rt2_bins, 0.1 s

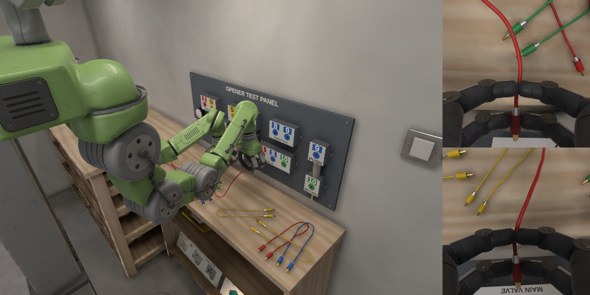R 591 -63 180, 12 -1 -99, 5 100 0, 0, tips 18 -7 130, 18 6 130, -18 11 129, -18 -11 130. L 604 114 102, 17 0 -98, 0 100 0, 0, tips 19 8 130, 18 -5 131, -18 -11 129, -18 11 129. Base. Camera -50 -664 805, 54 67 -51, 75 -66 -6

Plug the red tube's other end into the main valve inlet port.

0 128 128 128 128 128 128 255 128 128 128 128 128 128 128 128 128 128 128 128 130 127 129 128 128 127 255 128 128 128 128 128 128 128 128 128 128 128 128 128 128 128
